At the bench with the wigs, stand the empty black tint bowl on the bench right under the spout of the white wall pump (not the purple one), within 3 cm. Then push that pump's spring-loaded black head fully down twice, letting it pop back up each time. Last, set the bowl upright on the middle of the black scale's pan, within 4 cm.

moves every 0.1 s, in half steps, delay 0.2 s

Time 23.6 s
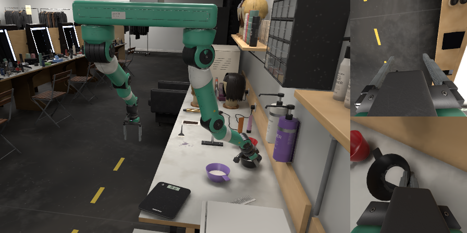C520 R620688579550576542536527410007e545606529 L442682636500600500599500485080e435578594

R500482500
R500460500
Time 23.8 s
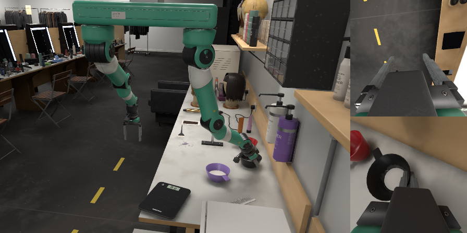C520 R620688579550576542536527410007e545606529 L442682636500600500599500485080e435578594

R496436497
R489418492
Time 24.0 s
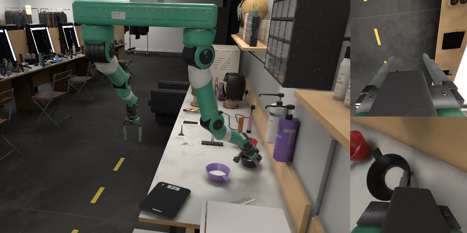C520 R620687579549576542536527410007e545606528 L442682636500600500599500485080e435578594

R468410482
R444410468
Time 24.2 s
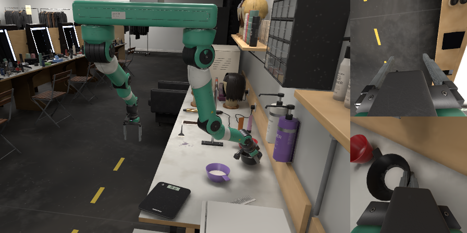C520 R620681579549576542536527410007e542607527 L442682636500600500599500485080e435578594

R418428453
R399450442
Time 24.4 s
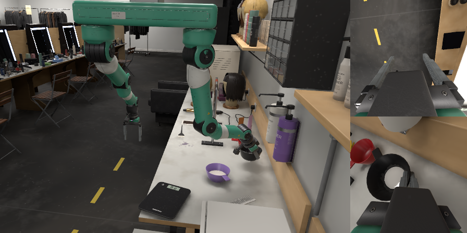C520 R617673577549576542535527410007e537608524 L442682636500600500599500485080e435578594

R391472437
R391488437
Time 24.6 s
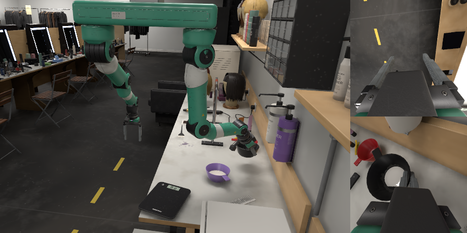C520 R610667573550576542535527410007e529609520 L442682636500600500599500485080e435578594

R402496445
R416498452
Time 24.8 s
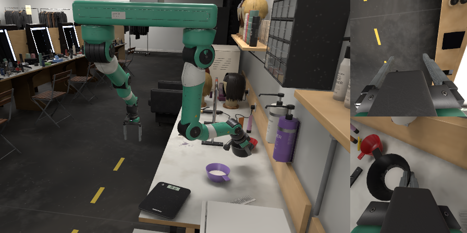C520 R602665568550576542535527410007e520609515 L442682636500600500599500485080e435578594

R443500470
R470500484
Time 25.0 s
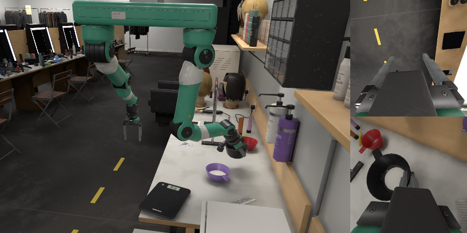C520 R594665563550576542535527410007e511608511 L442682636500600500599500485080e435578594

hold
hold
